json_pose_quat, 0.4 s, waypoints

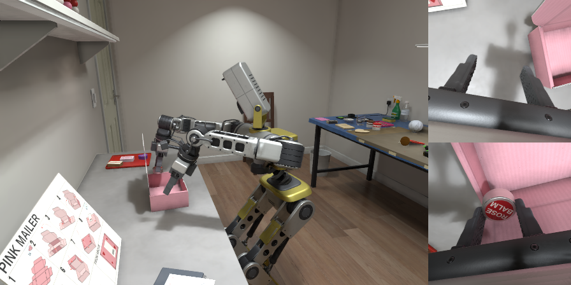R 519 -82 912, 25 -5 -97, 15 99 -1, 46. L 535 235 960, 42 -26 -87, -53 -85 0, 66. Base. Camera 728 1129 1390, -36 -89 -29, -93 38 -2
{"right": {"position": [0.519, -0.082, 0.912], "rotation": [0.126, 0.075, 0.989, -0.014], "gripper": 0.046}, "left": {"position": [0.535, 0.235, 0.960], "rotation": [0.071, 0.929, -0.265, 0.247], "gripper": 0.066}, "base": [0.000, 0.000, 0.000]}

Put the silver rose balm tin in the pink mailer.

{"right": {"position": [0.542, 0.004, 0.896], "rotation": [0.130, 0.074, 0.989, -0.011], "gripper": 0.040}, "left": {"rotation": [0.072, 0.929, -0.265, 0.247]}}
